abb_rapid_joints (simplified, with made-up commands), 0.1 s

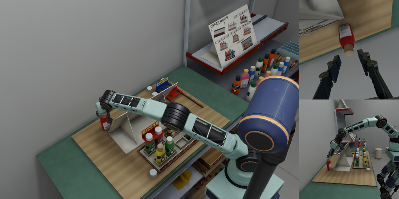R joints -42 53 -31 61 6 42 -146, 754 263 190, 56 -10 -82, 16 99 0, 48. Torso joints 374. Base. Camera -199 662 1239, 57 -43 -70, -65 -76 -6
MoveAbsJ [-42.4,52.7,-31.4,60.6,5.7,42.1,-145.5], v10, fine, tool0;
g_MoveTo 47.8;
Set_torso [373.5];
Set_base [0.0,0.0,0.0];

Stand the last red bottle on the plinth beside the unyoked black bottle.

MoveAbsJ [-42.1,53.5,-31.3,60.3,5.8,41.1,-145.3], v40, fine, tool0;
Set_base [-0.1,-0.2,0.0];
